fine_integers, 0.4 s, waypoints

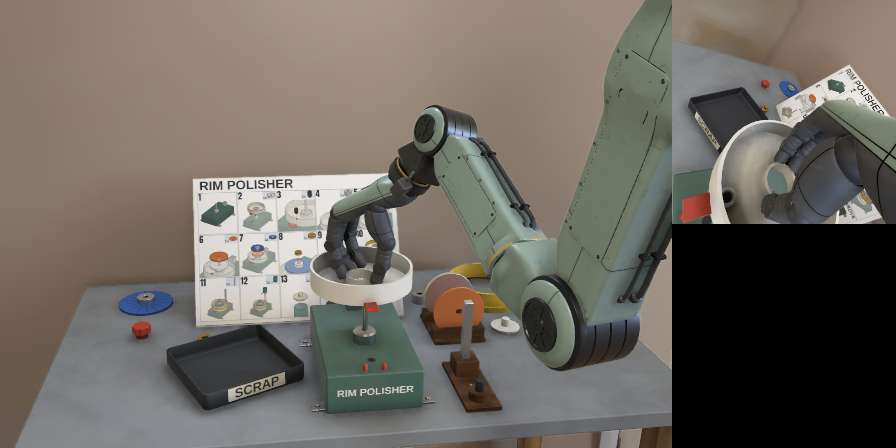R 604 -23 191, 0 1 -100, 92 39 0, 38, tips 20 25 149, 28 82 150, 5 82 150, -16 76 145. Base. Camera -268 572 643, 80 -50 -34, -53 -85 1
60371,-2304,19103,-17383,-26132,-105,3841,2033,2466,14876,2796,8197,15036,545,8236,14972,-1597,7553,14544,0,0,0

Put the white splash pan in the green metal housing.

60374,-3285,16074,-17519,-26089,-275,2464,2236,5147,14177,2697,6511,14547,560,7429,14665,-1600,7549,14547,0,0,-5
